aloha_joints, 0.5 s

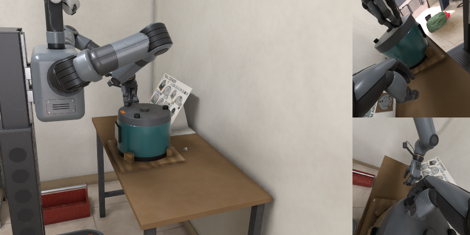R joints 111 39 -102 132 55 -38 74, 356 154 234, -1 -1 -100, 45 89 -2, 19, tips 17 29 123, 25 65 125, 6 63 124, -13 42 56. L joints 60 104 -84 120 135 -44 -79, 410 330 114, 1 0 -100, -17 99 0, 29, tips 17 -24 123, 26 -70 125, 6 -69 124, -13 -40 67. Torso joints 610. Base. Camera 4 -1300 682, 36 87 -33, 93 -37 5
[1.050, 1.823, -1.471, 2.093, 2.348, -0.772, -1.375, 0.30, 0.017, -0.024, 0.123, 0.026, -0.070, 0.125, 0.006, -0.069, 0.124, -0.013, -0.040, 0.067, 1.942, 0.685, -1.787, 2.298, 0.960, -0.661, 1.293, 0.19, 0.017, 0.029, 0.123, 0.025, 0.065, 0.125, 0.006, 0.063, 0.124, -0.013, 0.042, 0.056, 0.610, 0.000, 0.000, 0.000]

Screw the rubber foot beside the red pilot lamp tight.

[1.050, 1.820, -1.472, 2.092, 2.344, -0.771, -1.371, 0.30, 0.017, -0.024, 0.123, 0.026, -0.069, 0.125, 0.006, -0.069, 0.124, -0.013, -0.040, 0.067, 1.973, 0.411, -1.649, 2.237, 1.134, -1.392, 2.226, 0.04, 0.019, 0.047, 0.118, 0.024, 0.054, 0.122, 0.006, 0.057, 0.121, -0.013, 0.041, 0.057, 0.610, 0.000, 0.000, -0.001]
